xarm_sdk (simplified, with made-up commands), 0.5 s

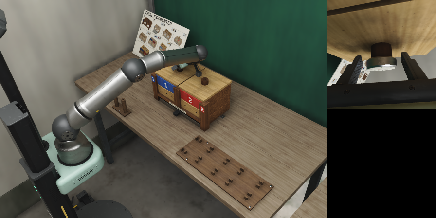R 723 15 206, 7 73 -68, -100 9 0, 71. Base. Camera -271 -1111 1234, 45 60 -66, 74 -66 -9
arm.set_servo_cartesian([722.8, 14.9, 205.6, -179.9, 47.5, -95.2])
arm.set_gripper_position(545)
base.move(0.0, 0.0, 0.0)

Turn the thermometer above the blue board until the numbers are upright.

arm.set_servo_cartesian([722.9, 15.6, 255.2, -178.1, 37.2, -92.1])
base.move(0.0, -0.2, 0.0)
